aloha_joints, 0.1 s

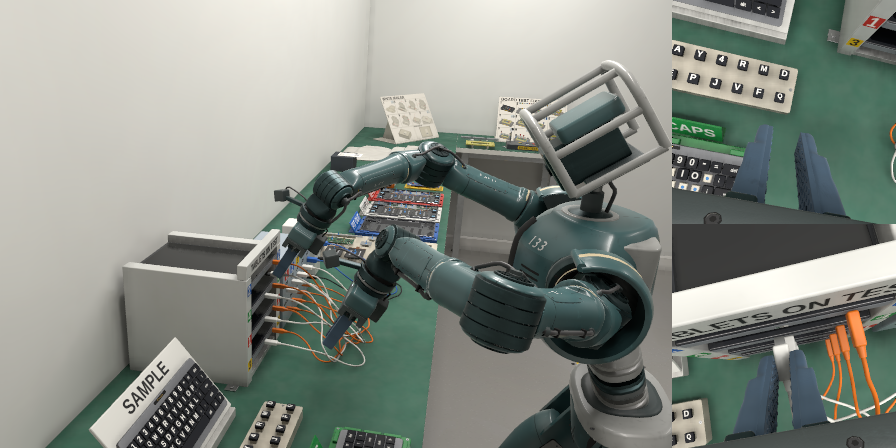R joints 113 2 -108 64 -88 71 -117, 616 26 1040, 50 0 -87, 1 -100 0, 11. L joints 124 56 -115 125 -101 71 -111, 465 219 1006, 50 0 -87, 0 -100 0, 20. Torso joints 341. Base. Camera 279 1192 1544, 18 -93 -31, -98 -20 4
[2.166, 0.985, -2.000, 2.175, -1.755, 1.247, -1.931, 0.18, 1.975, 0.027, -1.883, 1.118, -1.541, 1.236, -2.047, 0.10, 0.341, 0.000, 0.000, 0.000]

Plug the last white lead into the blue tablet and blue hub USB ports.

[2.166, 0.985, -2.000, 2.175, -1.755, 1.247, -1.930, 0.18, 1.976, 0.030, -1.883, 1.118, -1.543, 1.234, -2.050, 0.00, 0.341, 0.000, 0.000, 0.000]
